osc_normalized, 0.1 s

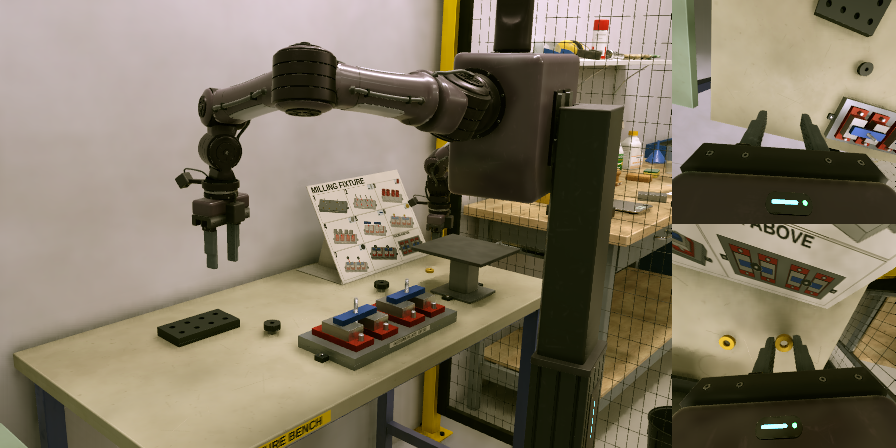R 441 -583 893, 1 0 -100, 17 -99 0, 25. L 462 390 1109, 0 0 -100, 0 -100 0, 48. Base. Camera -382 1336 1500, 51 -82 -25, -85 -53 1

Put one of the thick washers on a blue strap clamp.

[0.001, -0.004, 0.137, 0.000, 0.000, 0.000, 1.00, 0.000, 0.000, 0.000, 0.000, 0.000, 0.000, 0.13, 0.000, 0.000, 0.000]
